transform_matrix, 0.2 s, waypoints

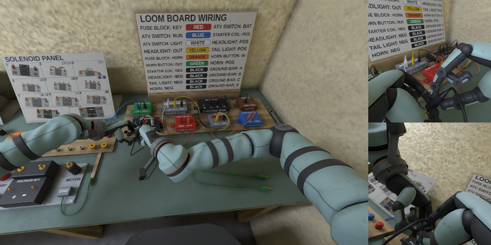R 431 121 135, 40 54 -74, 77 23 59, 0, tips 13 30 104, 13 49 105, 6 37 56. L 439 128 114, -30 -64 -71, -91 42 0, 4, tips 14 -27 91, 16 -48 91, 6 -38 52. Base. Head -5 43. Camera 121 -6 546, 66 -6 -74, -9 -100 1
right matrix: -0.492 0.771 0.404 0.431 0.807 0.230 0.544 0.121 0.327 0.593 -0.736 0.135; gripper: 0.000; thumb: 0.013 0.030 0.104; index: 0.013 0.049 0.105; middle: 0.006 0.037 0.056
left matrix: -0.297 -0.906 -0.300 0.439 -0.639 0.422 -0.642 0.128 0.709 0.001 -0.705 0.114; gripper: 0.004; thumb: 0.014 -0.027 0.091; index: 0.016 -0.048 0.091; middle: 0.006 -0.038 0.052
base: 0.000 0.000 0.000
head: -0.086 0.751

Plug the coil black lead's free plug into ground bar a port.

right matrix: -0.492 0.771 0.404 0.431 0.807 0.230 0.544 0.121 0.326 0.594 -0.736 0.136; thumb: 0.014 0.041 0.100; index: 0.015 0.038 0.101; middle: 0.006 0.037 0.054
left matrix: -0.297 -0.906 -0.300 0.438 -0.639 0.422 -0.643 0.128 0.709 0.001 -0.705 0.114; gripper: 0.005; thumb: 0.014 -0.025 0.090; index: 0.016 -0.049 0.091; middle: 0.005 -0.038 0.052
base: 0.000 -0.001 0.000
